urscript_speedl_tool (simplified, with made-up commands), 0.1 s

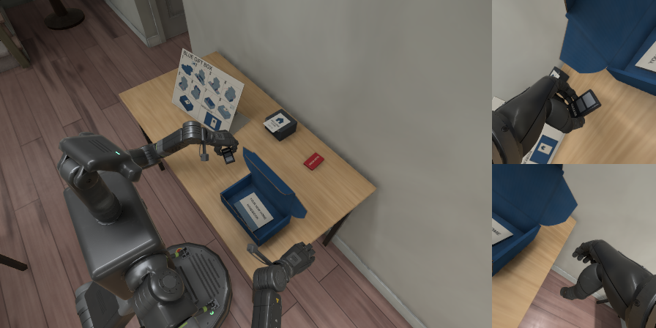R 153 967 270, 16 98 14, 75 -21 63, 73, tips 15 3 124, 21 91 125, 4 91 125, -12 91 121, -27 92 108. L -92 963 723, 7 98 17, -96 11 -27, 37, tips 15 -17 124, 21 -69 125, 4 -68 125, -13 -62 122, -28 -66 110. Base. Camera 1091, -1 83 56, 100 1 0

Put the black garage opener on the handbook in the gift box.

right: speedl(in_tool([0.000, 0.000, 0.000, 0.00, 0.00, 0.00]), a=5)
right: rq_move(61)
right: set_thumb([0.000, 0.000, 0.000])
right: set_index([0.000, 0.000, 0.000])
right: set_middle([0.000, 0.000, 0.000])
right: set_ring([0.000, 0.000, 0.000])
right: set_little([0.000, 0.000, 0.000])
left: speedl(in_tool([0.114, 0.018, -0.029, 0.09, -0.01, 0.72]), a=5)
left: rq_move(197)
left: set_thumb([0.000, 0.000, 0.000])
left: set_index([0.000, 0.000, 0.000])
left: set_middle([0.000, 0.000, 0.000])
left: set_ring([0.000, 0.000, 0.000])
left: set_little([0.000, 0.000, 0.000])
set_base([0.000, 0.000, 0.00])
